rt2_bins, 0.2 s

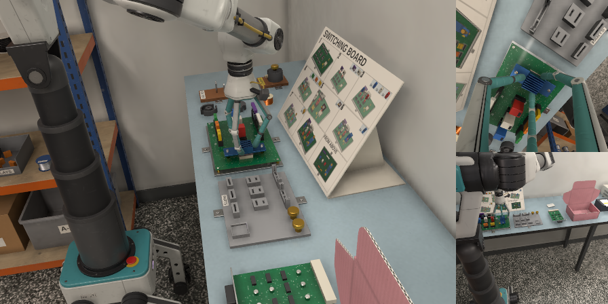R 492 -146 34, -1 -1 -100, -100 -3 1, 42, tips 0 -23 199, 24 15 200, -26 15 199. Base. Camera 388 -1090 616, 5 84 -53, 99 -12 -9

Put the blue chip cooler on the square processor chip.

0 128 128 134 128 128 128 180 128 122 128 132 129 128 124 130 128 128 128 128
